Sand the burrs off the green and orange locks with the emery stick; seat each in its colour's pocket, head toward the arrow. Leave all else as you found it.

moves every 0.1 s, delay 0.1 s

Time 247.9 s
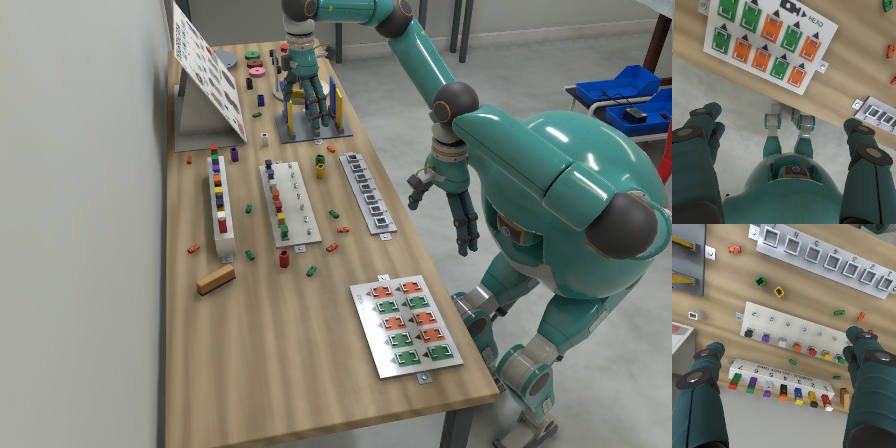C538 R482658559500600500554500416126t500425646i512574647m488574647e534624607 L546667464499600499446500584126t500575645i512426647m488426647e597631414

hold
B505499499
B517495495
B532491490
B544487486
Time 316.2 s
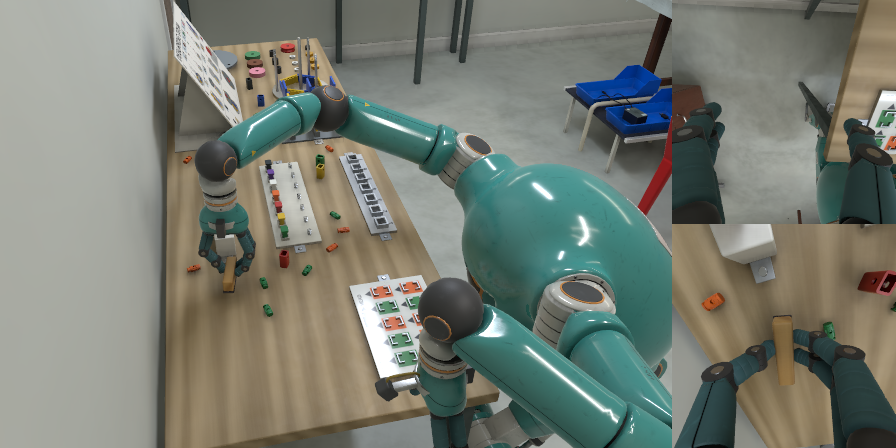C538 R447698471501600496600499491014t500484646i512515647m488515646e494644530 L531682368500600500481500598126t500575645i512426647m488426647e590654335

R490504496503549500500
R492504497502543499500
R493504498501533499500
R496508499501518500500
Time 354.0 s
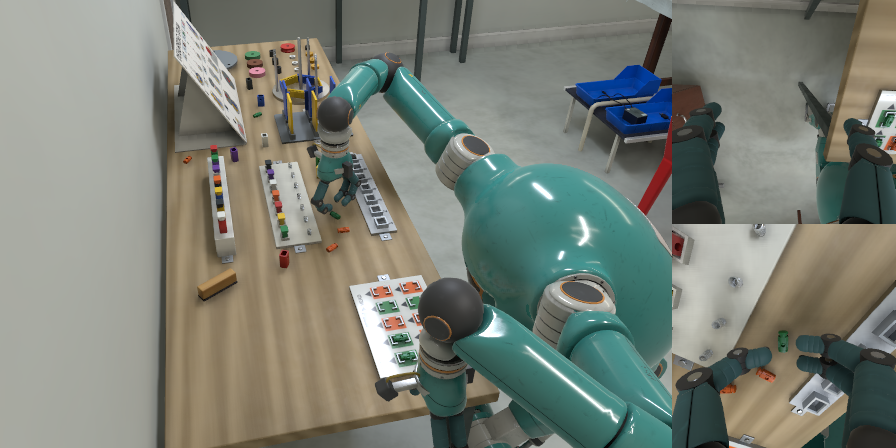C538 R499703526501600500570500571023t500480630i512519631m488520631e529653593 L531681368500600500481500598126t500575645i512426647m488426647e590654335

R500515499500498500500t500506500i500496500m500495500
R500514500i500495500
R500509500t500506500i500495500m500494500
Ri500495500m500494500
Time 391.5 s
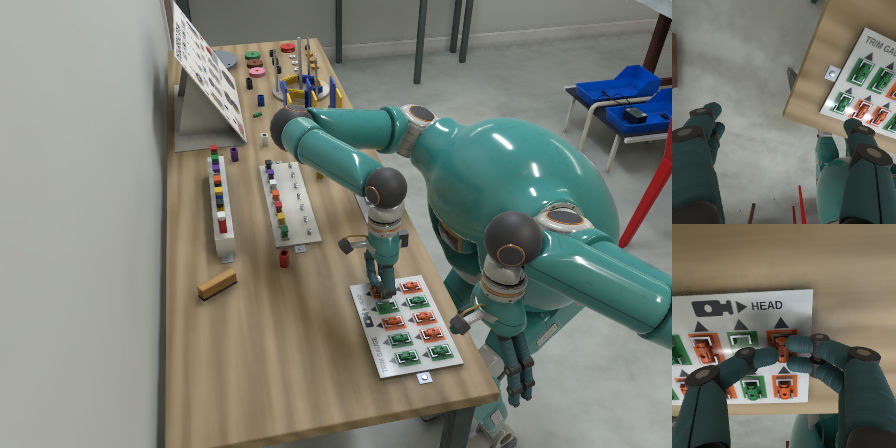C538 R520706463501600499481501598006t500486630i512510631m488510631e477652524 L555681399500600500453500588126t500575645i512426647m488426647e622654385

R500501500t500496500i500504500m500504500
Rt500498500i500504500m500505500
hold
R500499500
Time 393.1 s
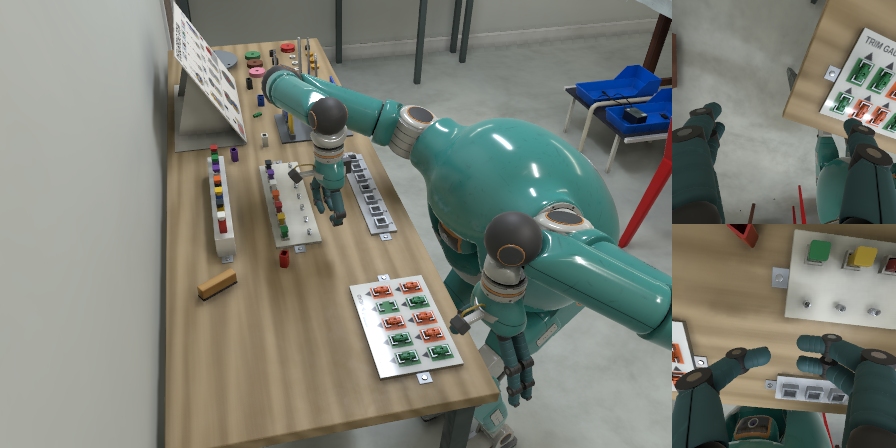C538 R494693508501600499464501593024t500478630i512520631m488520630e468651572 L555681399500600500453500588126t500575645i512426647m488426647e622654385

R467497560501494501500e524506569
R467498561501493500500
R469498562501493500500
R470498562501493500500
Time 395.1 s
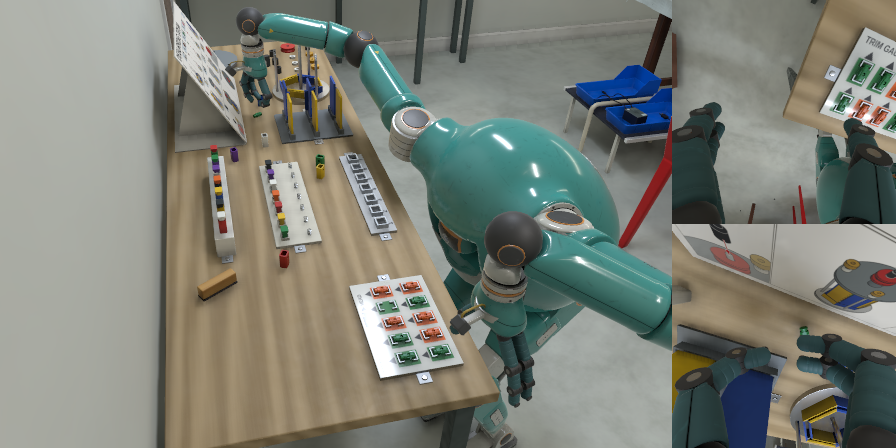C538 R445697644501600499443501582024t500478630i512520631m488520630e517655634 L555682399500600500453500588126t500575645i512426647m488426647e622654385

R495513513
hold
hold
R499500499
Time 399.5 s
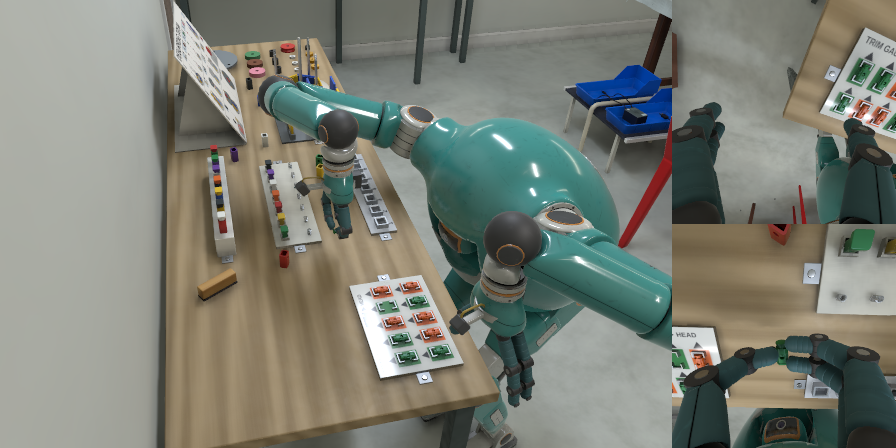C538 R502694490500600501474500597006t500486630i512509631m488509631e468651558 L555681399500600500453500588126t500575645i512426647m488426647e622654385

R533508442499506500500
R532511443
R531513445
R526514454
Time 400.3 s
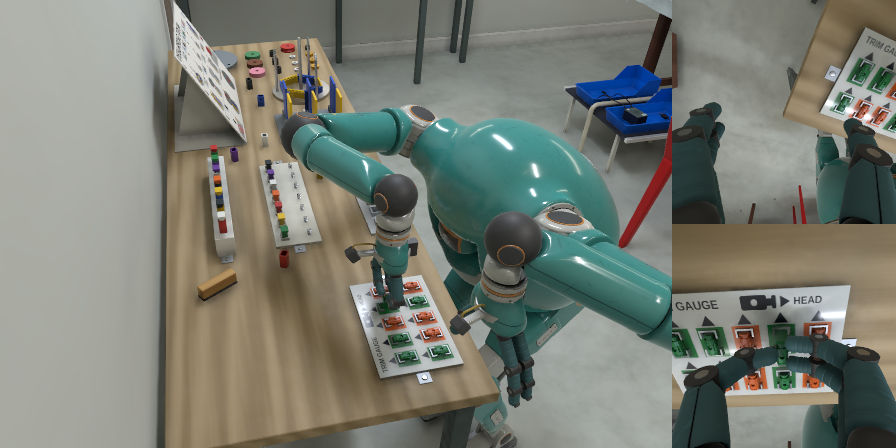C538 R523702453500600500480500598006t500486630i512509631m488509631e483652515 L555682399500600500453500588126t500575645i512426647m488426647e622654385

hold
R497503500
R496507500499501499500
R497509500
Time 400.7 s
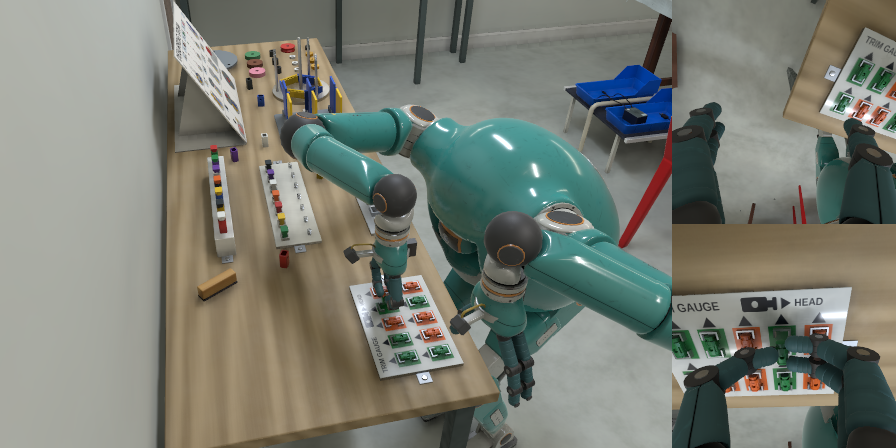C538 R522703453500600500480501598006t500486630i512509631m488509631e483652515 L555681399500600500453500588126t500575645i512426647m488426647e622654385

R499509500500500500500t500507496i500495498m500495497
R500506500t500502499i500498499m500498499
R500503500t500499500i500501500m500501500
Rt500498500i500502500m500502500
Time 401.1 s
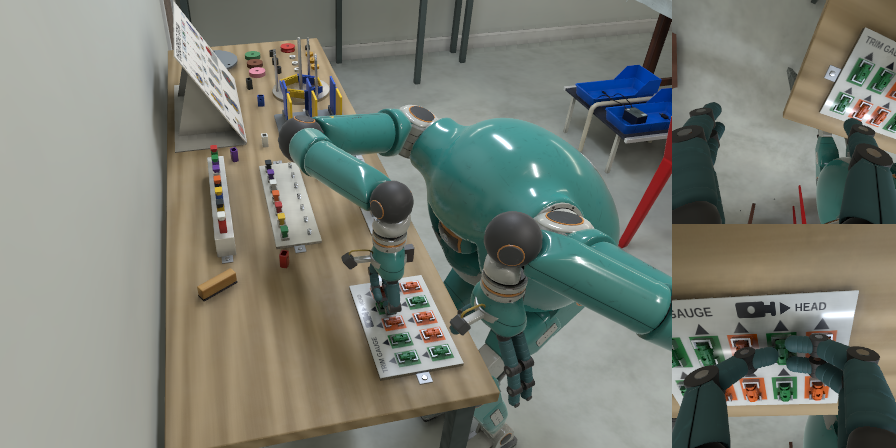C538 R521706453501600499481501598006t500486630i512509631m488509631e482654516 L555682399500600500453500588126t500575645i512426647m488426647e622654385

Rt500496500i500504500m500504500
Rt500498500i500505500m500505500
hold
Rt500501500
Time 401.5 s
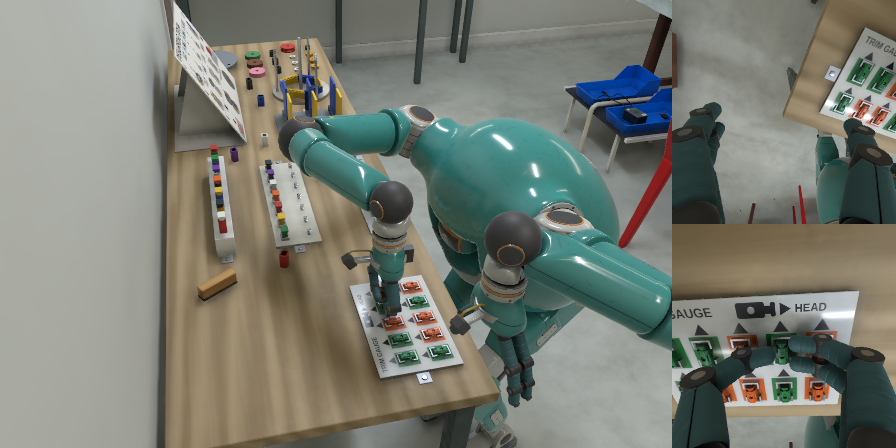C538 R521706453501600499481501598013t500483630i512513631m488513631e482654516 L555682399500600500453500588126t500575645i512426647m488426647e622654385

R500494500e502494500
R500487500t500497500i500504500m500504500e502489503
R497481503t500489501i500512500m500512500
R494478509t500482502i500518501m500518501
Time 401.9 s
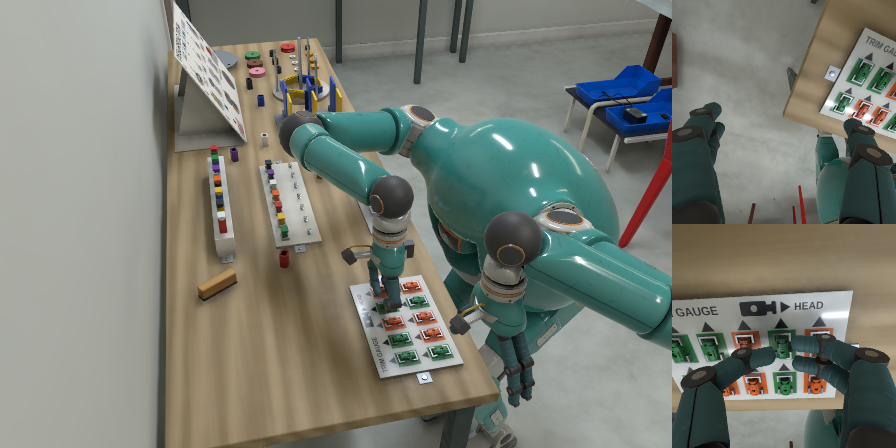C538 R521702453501600499481501598017t500482630i512516631m488516631e482652516 L555682399500600500453500588126t500575645i512426647m488426647e622654385

R487473518
R482471526501500500500t500491501
R476473534t500497500
R473476538t500499499
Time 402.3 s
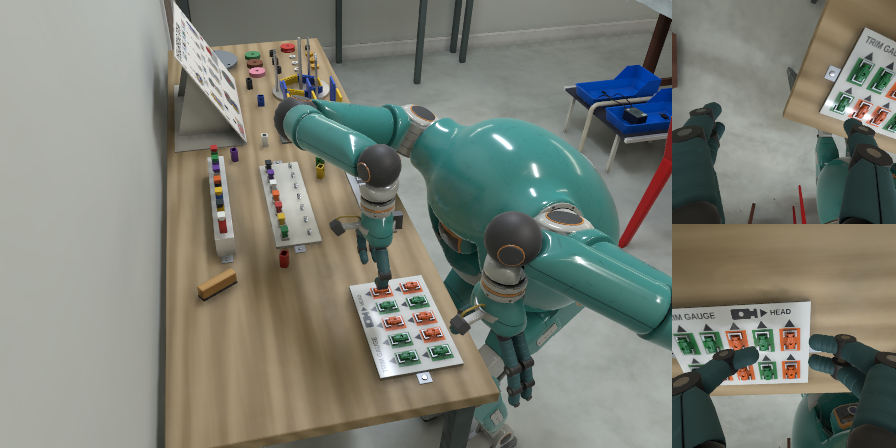C538 R515691461501600499481501598049t500466632i512532632m488532632e479647523 L555681399500600500453500588126t500575645i512426647m488426647e622654385

R471481541
R471485542
R474488537
R480492529
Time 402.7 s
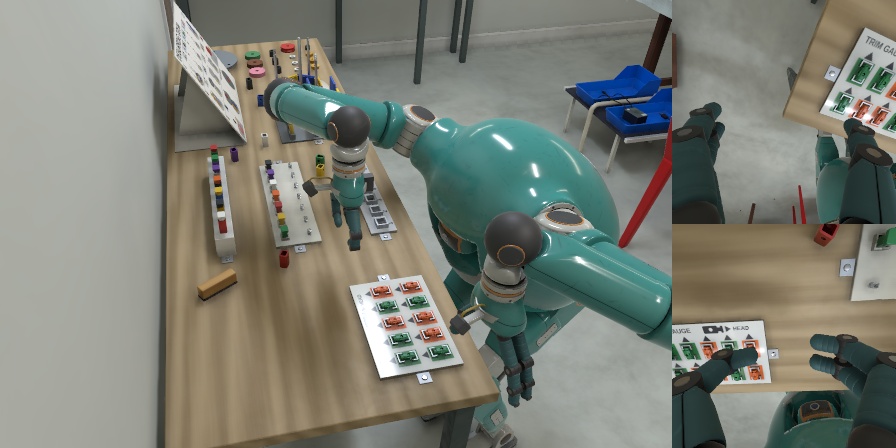C538 R503683479501600499481501598050t500466631i512533632m488533632e473645542 L555681399500600500453500588126t500575645i512426647m488426647e622654385

R489496516
hold
R500500500
hold
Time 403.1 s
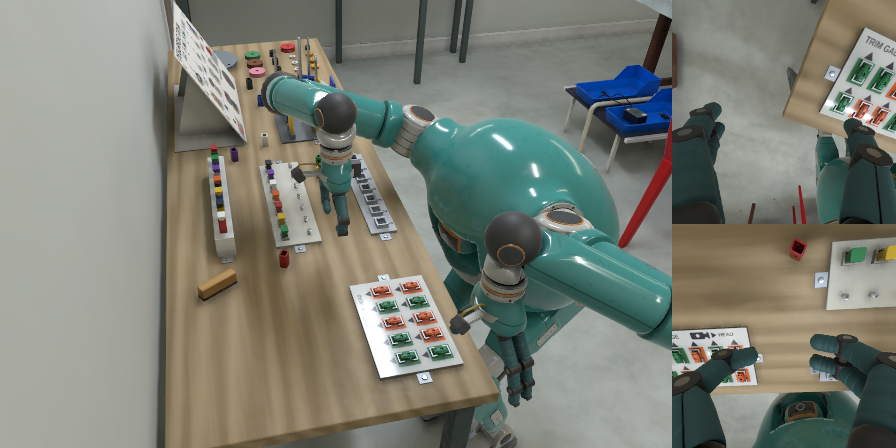C538 R499682485501600499481501598050t500466631i512533632m488533632e470645550 L555681399500600500453500588126t500575645i512426647m488426647e622654385

hold
hold
hold
hold
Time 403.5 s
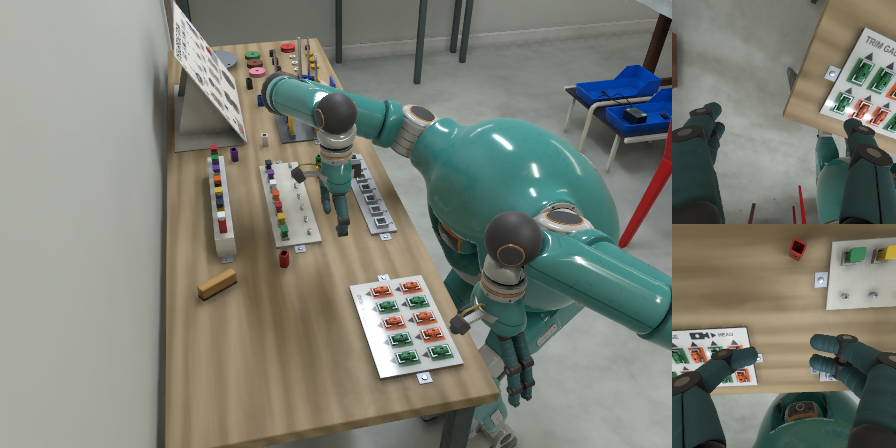C538 R499682485501600500481500598050t500466631i512533632m488533632e471645550 L555681399500600500453500588126t500575645i512426647m488426647e622654385

hold
hold
hold
hold
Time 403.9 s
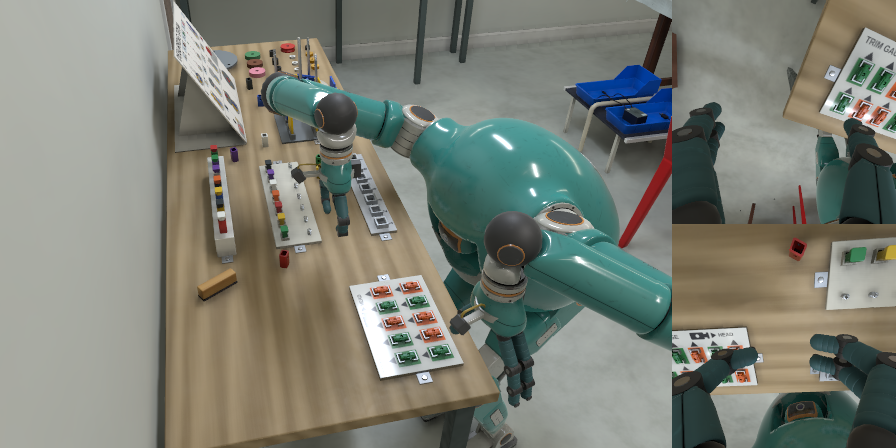C538 R499682485501600500481500598050t500466631i512533632m488533632e471645550 L555681399500600500453500588126t500575645i512426647m488426647e622654385

done
